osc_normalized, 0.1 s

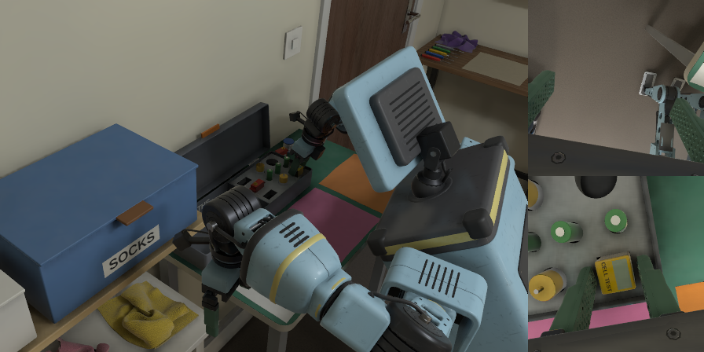R 543 -216 73, 29 -5 -96, -18 -98 -1, 40. L 404 450 232, 0 0 -100, 0 -100 0, 110. Base. Camera 112 1002 966, 33 -74 -59, -90 -44 6

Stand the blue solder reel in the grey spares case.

[0.000, 0.000, 0.037, 0.000, 0.000, 0.000, 0.27, 0.000, 0.000, 0.000, 0.000, 0.000, 0.000, -1.00, 0.000, 0.000, 0.000]
